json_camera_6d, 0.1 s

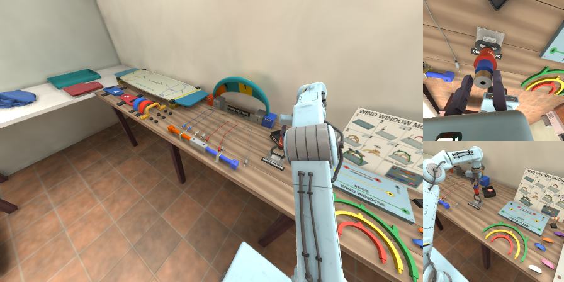R 386 -38 679, 0 73 69, 98 14 -14, 38. Base. Camera 1459, 0 -72 -69
{"arm": {"position": [0.386, -0.038, 0.679], "rotation": [0.201, -0.673, 0.712, 0.980, 0.141, -0.143], "gripper": 0.038}, "base": [0.000, 0.000, 0.000]}

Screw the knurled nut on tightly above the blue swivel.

{"arm": {"position": [0.387, -0.043, 0.685], "rotation": [-0.274, -0.661, 0.699, 0.962, -0.181, 0.206], "gripper": 0.038}, "base": [0.000, 0.000, 0.000]}
